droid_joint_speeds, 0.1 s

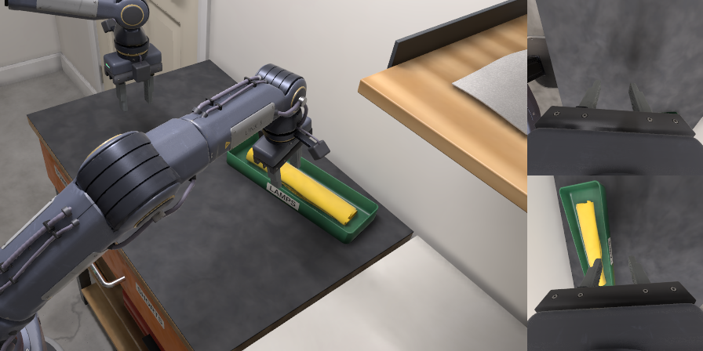R joints 2 40 15 61 -31 69 -85, 643 -215 153, 28 4 -96, -95 -15 -28, 47. L joints -5 37 11 73 -27 77 -71, 546 167 123, 0 0 -100, 100 -5 0, 50. Torso joints 404. Camera 76 -701 832, 53 50 -68, 75 -65 10

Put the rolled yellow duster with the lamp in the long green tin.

[0.01, -0.04, 0.00, 0.02, 0.01, 0.02, -0.01, 0.57, 0.00, 0.00, 0.00, -0.01, 0.00, 0.00, 0.00, 0.54, 0.000]
